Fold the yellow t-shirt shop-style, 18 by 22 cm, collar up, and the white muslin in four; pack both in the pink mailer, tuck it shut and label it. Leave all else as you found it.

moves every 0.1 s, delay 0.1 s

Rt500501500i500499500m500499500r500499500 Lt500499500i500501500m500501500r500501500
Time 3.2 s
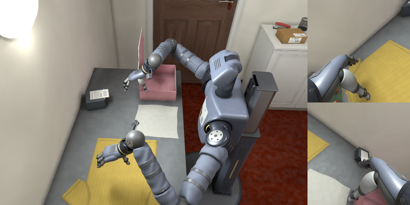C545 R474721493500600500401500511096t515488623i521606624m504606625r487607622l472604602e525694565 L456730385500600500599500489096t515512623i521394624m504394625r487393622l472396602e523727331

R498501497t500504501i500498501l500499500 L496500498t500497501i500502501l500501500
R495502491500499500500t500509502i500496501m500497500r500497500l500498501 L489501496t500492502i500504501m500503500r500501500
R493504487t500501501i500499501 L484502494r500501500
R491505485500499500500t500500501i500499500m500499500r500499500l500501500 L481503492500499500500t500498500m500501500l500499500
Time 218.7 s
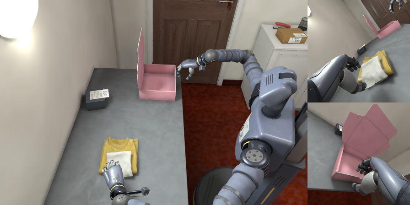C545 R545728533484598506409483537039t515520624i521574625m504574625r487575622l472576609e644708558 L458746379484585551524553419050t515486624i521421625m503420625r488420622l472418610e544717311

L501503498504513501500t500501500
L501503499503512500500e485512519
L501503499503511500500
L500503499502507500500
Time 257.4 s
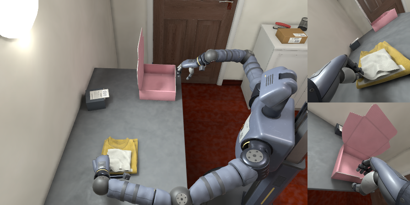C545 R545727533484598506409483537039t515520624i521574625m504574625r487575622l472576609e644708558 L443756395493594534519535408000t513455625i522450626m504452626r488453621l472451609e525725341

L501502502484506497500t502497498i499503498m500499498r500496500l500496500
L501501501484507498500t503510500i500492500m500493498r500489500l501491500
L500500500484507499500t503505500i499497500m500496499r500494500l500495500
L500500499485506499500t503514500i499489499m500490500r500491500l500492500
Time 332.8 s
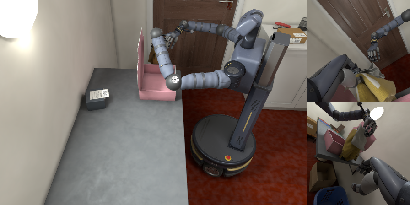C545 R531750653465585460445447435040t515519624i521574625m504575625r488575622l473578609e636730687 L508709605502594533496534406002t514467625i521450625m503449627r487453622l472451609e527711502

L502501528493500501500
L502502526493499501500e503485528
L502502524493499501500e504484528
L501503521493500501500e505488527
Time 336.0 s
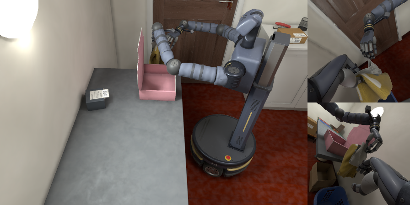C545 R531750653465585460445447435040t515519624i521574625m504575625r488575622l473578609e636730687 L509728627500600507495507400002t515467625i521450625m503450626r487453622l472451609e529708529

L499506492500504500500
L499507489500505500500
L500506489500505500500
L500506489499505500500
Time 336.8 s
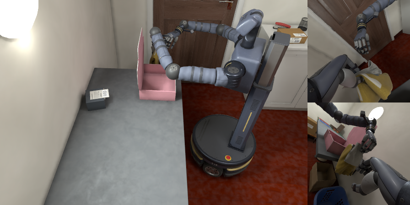C545 R531750653465585460445447435040t515519624i521574625m504575625r488575622l473578609e636730687 L509733619501600507485507401002t515467625i521450625m503450626r487453622l472451609e528711522

L499500485
L499500484503500499500
L499499484505500499500
L499499484505500499500
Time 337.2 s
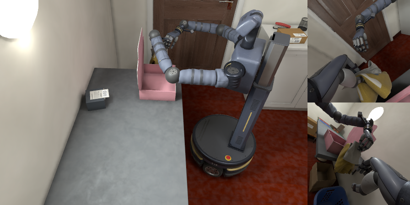C545 R531750653465585460445447435040t515519624i521574625m504575625r488575622l473578609e636731687 L508734613502600510484510402002t515467625i521450625m503450626r487453622l472451609e527714515

L499499484506500499500
L500500485506500499500
L500499486506500499500
L499499487507500499500
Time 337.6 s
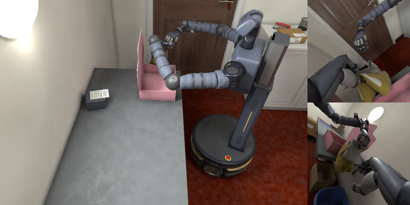C545 R531750653465585460445447435040t515519624i521574625m504575625r488575622l473578609e636731687 L508733607503598519484519403002t515467625i521450625m503450626r487453622l472451609e527718506

L499498488508500498500
L499499488508500498500
L499499488507499499500
L500499488507499499500
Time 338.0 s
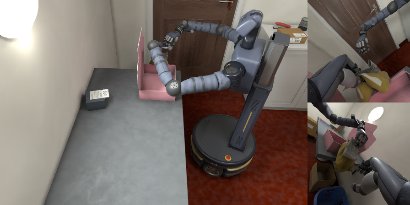C545 R531750653465585460445447435040t515519624i521574625m504575625r488575622l473578609e636731687 L508733602505595530485530406002t515467625i521450625m503450626r487453622l472451609e528723498

L500499488507499499500
L499500488507499498500
L499499489507500498500
L499500490507500499500e506506485
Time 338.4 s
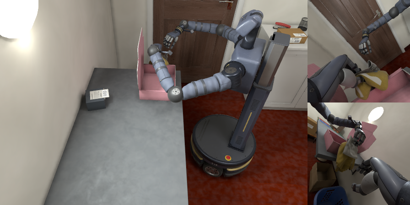C545 R531750653465585460445447435040t515519624i521574625m504575625r488575622l473578609e636731687 L508733597506591540487540409002t515467625i521450625m503450626r487453622l472451609e531727490

L499500490507499499500
L500500490506499499500
L500501490506500499500
L500500492506500499500
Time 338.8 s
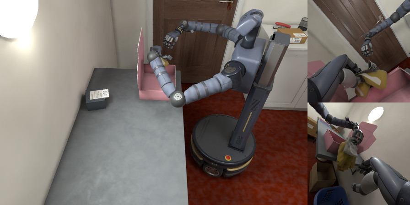C545 R531750653465585460445447435040t515519624i521574625m504575625r488575622l473578609e636730687 L507732593507587549488550414002t515467625i521450625m503449627r487453622l472451609e533730484

L500500492505500499500
L500500495
hold
hold
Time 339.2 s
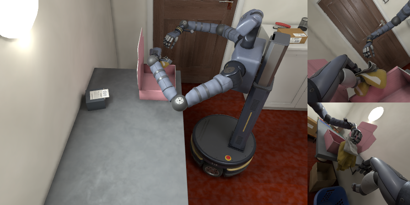C545 R531750653465585460445447435040t515519624i521574625m504575625r488575622l473578609e636730687 L507732590508583555489556418002t515467625i521450625m503449627r487453622l472451609e536733480

hold
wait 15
L500499499
L500494497499499500500
L500488494497499501500
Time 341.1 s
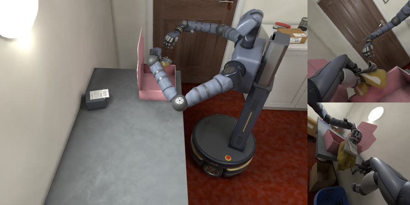C545 R531750653465585460445447435040t515519624i521574625m504575625r488575622l473578609e636730687 L507732590508583555489556418002t515467625i521450625m503449627r487453622l472451609e536733480

L500485493495499501500
L500484493495499501500
L500484492494499501500
L500484491494499500500
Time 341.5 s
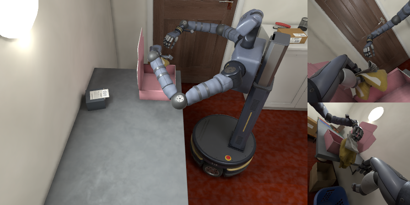C545 R531750653465585460445447435040t515519624i521574625m504575625r488575622l473578609e636730687 L507726587506587549490550414002t515467625i521450625m503449627r487453622l472451609e535729479

L500483491494499500500
L500482490494499501500
L500481489493498501500
L500481489493498501500
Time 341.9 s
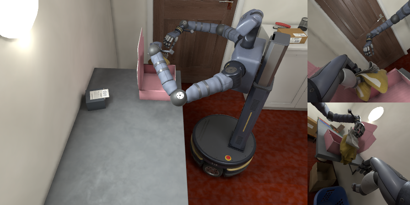C545 R531750653465585460445447435040t515519624i521574625m504575625r488575622l473578609e636730687 L507719582504591541491541409002t515467625i521450625m503450627r487453622l472451609e533722479

L499479488493498501500
L499478487493498501500
L500479487493498500500e498478501
L500480488492498500500
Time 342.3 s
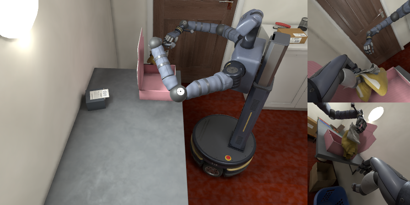C545 R530750653465585460445447435040t515519624i521574625m504575625r488575622l473578609e636730687 L507710576502595531494531405002t515467625i521450625m503450627r487453622l472451609e532715480

L500483489492499501500
L500487491492499501500
L500493494492499500500
L500496496493500500500
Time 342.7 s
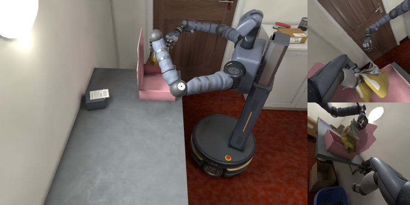C545 R531750653465585460445447435040t515519624i521574625m504575625r488575622l473578609e636730687 L507703571501598520496520402002t515467625i521450625m503450626r487453622l472451609e532707481

L500498497493500501500
L500499498492500501500
L500500499492500501500
L500500500493500500500
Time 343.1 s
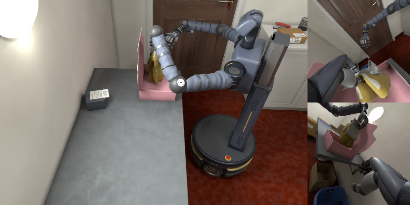C545 R531750653465585460445447435040t515519624i521574625m504575625r488575622l473578609e636730687 L506703570500600508496509400002t515467625i521450625m503450626r487453622l472451609e531703484

L500499500496500500500
hold
hold
hold
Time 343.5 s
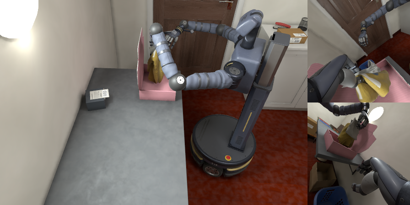C545 R531750653465585460445447435040t515519624i521574625m504575625r488575622l473578609e636730687 L506703570500600503496503400002t515467625i521450625m503450626r487453622l472451609e530701487

hold
hold
hold
hold
